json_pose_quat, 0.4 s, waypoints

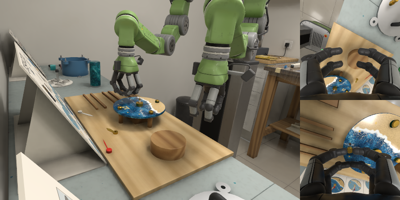R 506 11 86, 0 0 -100, -32 95 0, 10, tips 18 -13 130, 18 13 131, -18 6 130, -18 -6 130. L 450 352 127, 0 0 -100, 91 41 0, 33, tips 18 25 131, 18 -25 131, -18 -25 130, -18 24 131. Base. Camera 851 661 340, -54 -76 -35, -83 56 6
{"right": {"position": [0.506, 0.011, 0.086], "rotation": [0.002, -0.163, 0.987, -0.001], "gripper": 0.010, "thumb": [0.018, -0.013, 0.130], "index": [0.018, 0.013, 0.131], "middle": [-0.018, 0.006, 0.130], "ring": [-0.018, -0.006, 0.130]}, "left": {"position": [0.450, 0.352, 0.127], "rotation": [0.000, -0.541, -0.841, 0.001], "gripper": 0.033, "thumb": [0.018, 0.025, 0.131], "index": [0.018, -0.025, 0.131], "middle": [-0.018, -0.025, 0.130], "ring": [-0.018, 0.024, 0.131]}, "base": [0.000, 0.000, 0.000]}

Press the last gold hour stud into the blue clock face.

{"right": {"position": [0.504, 0.012, 0.085], "rotation": [0.003, -0.163, 0.987, 0.000], "gripper": 0.000, "thumb": [0.018, -0.009, 0.129], "index": [0.018, 0.006, 0.128], "middle": [-0.018, 0.002, 0.127], "ring": [-0.018, -0.001, 0.127]}, "left": {"position": [0.451, 0.352, 0.127], "middle": [-0.018, -0.025, 0.131], "ring": [-0.018, 0.025, 0.131]}}
